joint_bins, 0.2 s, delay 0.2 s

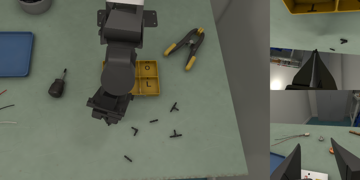R joints -62 -32 175 6 13 118, 276 -335 116, 92 35 -19, 37 -93 6, 75. L joints 7 -3 132 10 82 -9, 419 241 51, 63 -22 -74, 32 95 0, 5. Camera 569 255 612, -38 9 -92, 5 100 7

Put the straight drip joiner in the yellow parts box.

128 128 128 128 128 128 255 111 92 149 146 109 106 0
